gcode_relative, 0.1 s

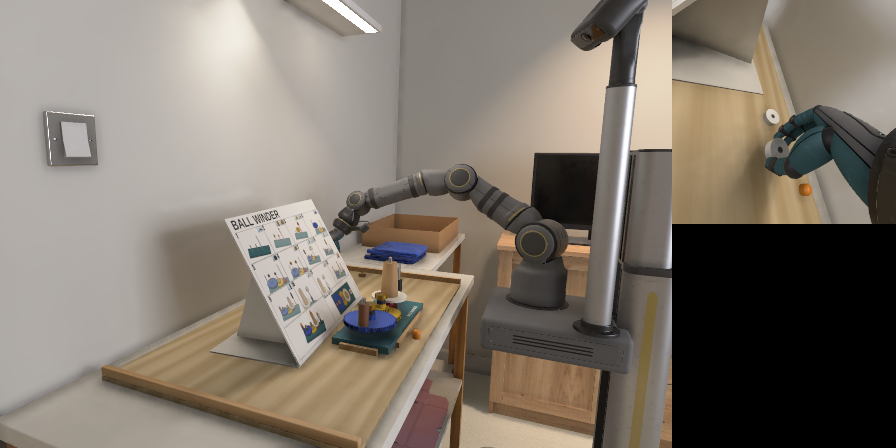R 647 49 59, 1 0 -100, 72 69 0, 24, tips 12 20 104, 21 55 105, 5 57 105. Base. Camera 68 1223 391, 42 -90 -15, -91 -42 1

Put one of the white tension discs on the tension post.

G91 G1 X-22.2 Y9.0 Z9.4 A0.1 B0.0 C6.9 S8.9
M100 (thumb) -0.2 1.1 -0.5
M100 (index) -0.5 -0.9 0.1
